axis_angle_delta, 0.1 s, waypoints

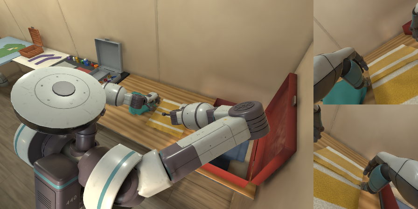R 761 -141 92, 34 0 -94, 94 -1 34, 27, tips 21 34 153, 30 82 154, 6 82 154. L 764 103 99, 35 -1 -94, -94 0 -35, 27, tips 21 -34 153, 30 -82 155, 6 -82 155. Base. Camera -73 -434 1006, 62 39 -67, 50 -87 -4

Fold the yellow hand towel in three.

right position: -3.1 -0.3 -0.2; rotation: -0.02 0.99 0.11 4.6; gripper: 2.7; thumb: 0.0 0.0 0.0; index: 0.0 0.0 0.0; middle: 0.0 0.0 0.0
left position: -3.4 -0.2 -0.3; rotation: 0.09 0.99 0.10 5.0; thumb: 0.0 -0.1 0.0; index: 0.0 0.1 0.0; middle: 0.0 0.1 0.0
base: 0.0 0.0 0.0
